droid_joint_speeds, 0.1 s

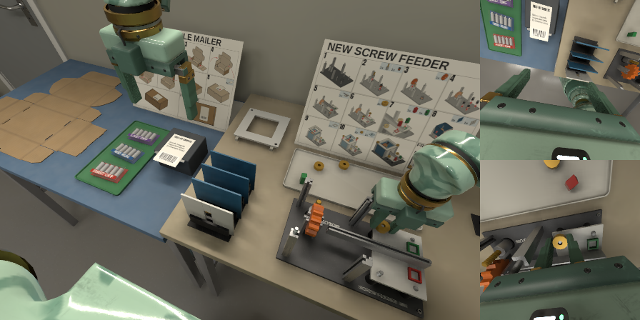R joints 103 35 -119 105 -112 76 -135, 451 -166 916, 0 0 -100, 5 -100 0, 26. L joints 130 63 -108 119 147 -115 92, 394 293 1134, 0 0 -100, 0 -100 0, 110. Torso joints 351. Base. Camera 133 30 1383, 59 26 -76, 39 -92 0

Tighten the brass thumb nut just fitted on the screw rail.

[-0.06, 0.04, 0.08, 0.02, -0.07, 0.08, 0.75, 0.85, 0.00, 0.00, 0.00, 0.01, 0.00, 0.00, 0.01, 0.00, 0.000, 0.000, 0.000, 0.00]
